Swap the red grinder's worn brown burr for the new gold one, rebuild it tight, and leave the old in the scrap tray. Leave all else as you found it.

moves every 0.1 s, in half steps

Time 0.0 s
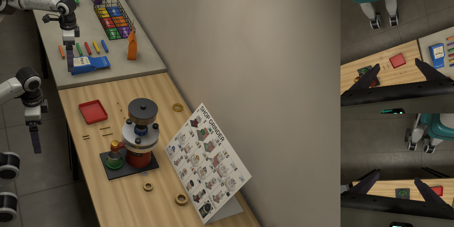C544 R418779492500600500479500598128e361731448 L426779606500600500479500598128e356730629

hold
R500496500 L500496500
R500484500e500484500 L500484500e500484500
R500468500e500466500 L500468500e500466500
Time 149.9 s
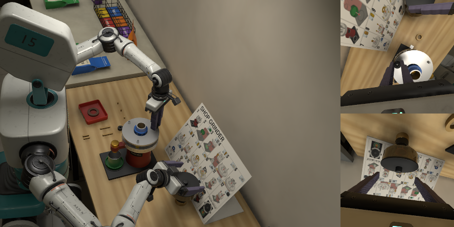C544 R563823495569553549442500581128e489775393 L524811548500600500438500421023e469742599

L499504498500618500500
L499504498500618500500
L499504498500618500500
L499504498500620500500
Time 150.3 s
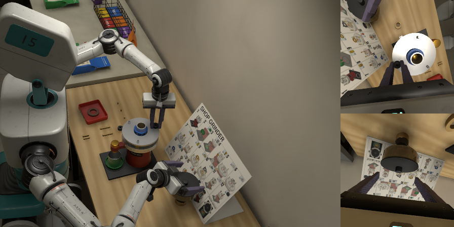C544 R563823495569553549442500581128e489775393 L524811548500600500401500487023e469745600

L499504498500620500500e503508501
L499504498500618500500
L499504498500618500500
L499504498500618500500
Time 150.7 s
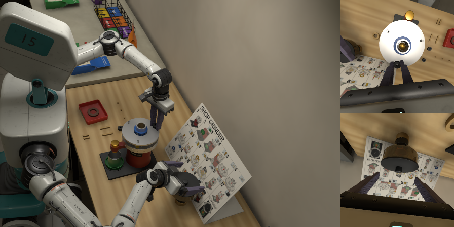C544 R563823495569553549442500581128e489775393 L524811548500600500436500577023e470747600

L499504498500614500500
L499504498500600500500
L499504498500578500511
L499504498500546500500
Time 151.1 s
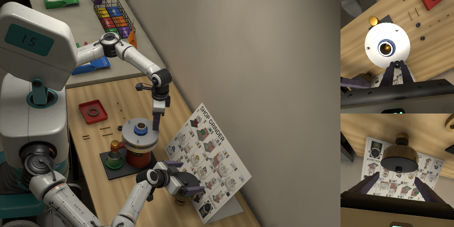C544 R563823495569553549442500581128e489775393 L524811548500600500505500600023e470749601

L499504498500520500500
hold
hold
hold
hold
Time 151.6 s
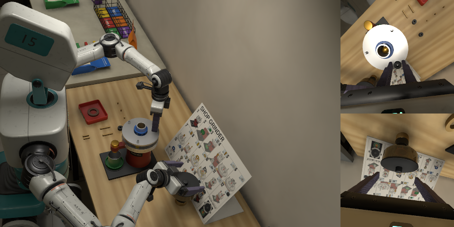C544 R563823495569553549442500581128e489775393 L524812548500600500514500599034e470749601

hold
L501500502500450500500e499488498
L501500502500402500500
L500498500500386500500
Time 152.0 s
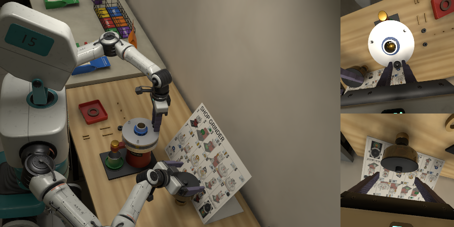C544 R563823495569553549442500581128e489775393 L524812548500600500477500597034e470748601

L500500500500384500500
L500500500500384500500
L500498500500384500500
L500498500500384500500e496482497
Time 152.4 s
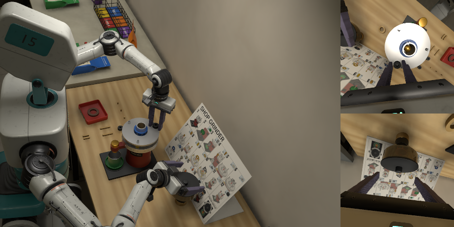C544 R563823495569553549442500581128e489775393 L524812548500600500406500534034e470746600

L500500500500384500500
L500500500500384500500
L502500499499384498500
L500500500499384498500
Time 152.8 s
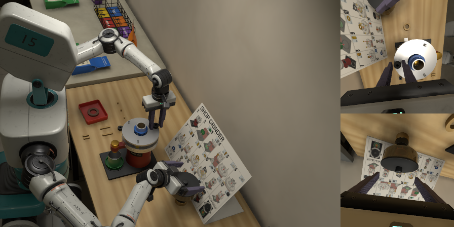C544 R563823495569553549442500581128e489775393 L524812548500600500415500448034e469743600

L500500500500384500500
L499500498500384500500
L499500498500384500500e497482495
L500500500500384500500
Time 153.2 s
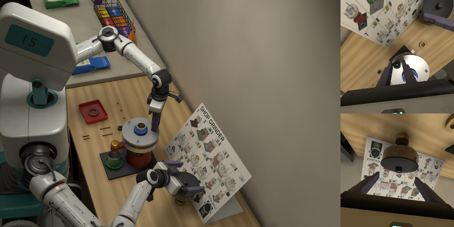C544 R563823495569553549442500581128e489775393 L524812548500600500486500401034e469740599

L501498502500384500500
L500500500500384500500
L500500500500384500500
L500498500500384500500e495478494
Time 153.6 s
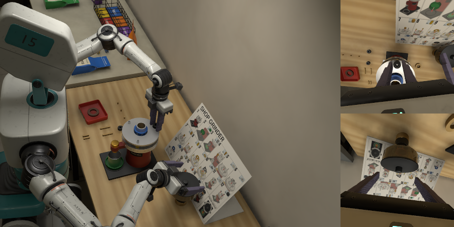C544 R563823495569553549442500581128e489775393 L524812548500600500568500427034e468737598

L500500500500386500500
L500500500500402500500
L500500500500426500466
L500498500500458500500
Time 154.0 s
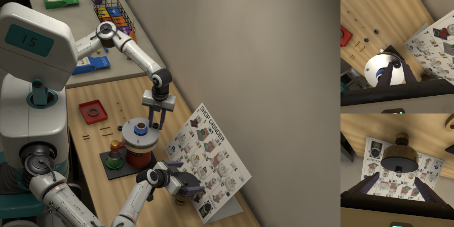C544 R563823495569553549442500581128e489775393 L524811548500600500599500484034e467734597

hold
hold
hold
hold
